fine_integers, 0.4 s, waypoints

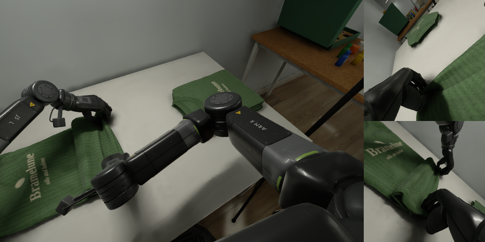R 336 86 18, -1 0 -100, 99 17 -1, 22, tips 15 31 123, 21 68 125, 4 69 124, -12 68 122, -28 70 109. L 604 122 15, 12 -1 -99, -17 99 -3, 7, tips 16 -42 120, 21 -62 123, 4 -65 124, -13 -65 122, -28 -67 109. Base. Head -20 49. Camera 93 -26 558, 58 -23 -79, -34 -94 2
33618,8588,1796,-20153,-23946,101,2225,1535,3107,12283,2093,6772,12470,420,6893,12396,-1231,6807,12164,-2789,7028,10932,60387,12177,1472,-2596,30105,-277,664,1630,-4177,11972,2089,-6188,12348,392,-6494,12407,-1286,-6548,12194,-2760,-6665,10917,0,0,0,-3517,8510

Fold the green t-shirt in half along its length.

33466,8504,1526,-20127,-23906,218,985,1585,3743,12140,2099,6107,12393,420,6583,12386,-1231,6232,12167,-2798,6431,10935,60369,12117,1032,-2587,30126,-302,1361,1522,-3393,12368,2088,-6241,12454,392,-6391,12408,-1288,-6088,12197,-2764,-6271,10916,-3,-1,0,-3515,8510
